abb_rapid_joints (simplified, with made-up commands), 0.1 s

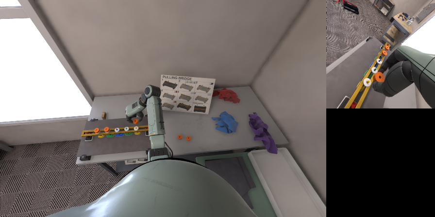R joints -17 25 86 41 -107 -79, 535 272 198, 1 3 -100, -34 94 2, 14, tips 20 35 148, 21 80 150, 8 54 75, -13 51 68. Torso joints 836. Base. Head 10 53. Camera 103 14 948, 60 10 -80, 17 -98 0
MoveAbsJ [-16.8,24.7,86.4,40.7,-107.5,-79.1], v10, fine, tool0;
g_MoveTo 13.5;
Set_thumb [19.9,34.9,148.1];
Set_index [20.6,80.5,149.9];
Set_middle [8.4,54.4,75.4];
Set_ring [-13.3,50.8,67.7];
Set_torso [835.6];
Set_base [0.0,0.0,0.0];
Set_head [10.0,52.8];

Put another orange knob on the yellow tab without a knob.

MoveAbsJ [-18.0,24.9,82.4,40.6,-105.8,-83.4], v200, fine, tool0;
g_MoveTo 0.0;
Set_thumb [21.5,52.3,143.1];
Set_index [23.2,62.6,145.1];
Set_middle [8.4,54.5,75.4];
Set_ring [-13.3,50.1,68.2];
Set_head [9.9,52.8];
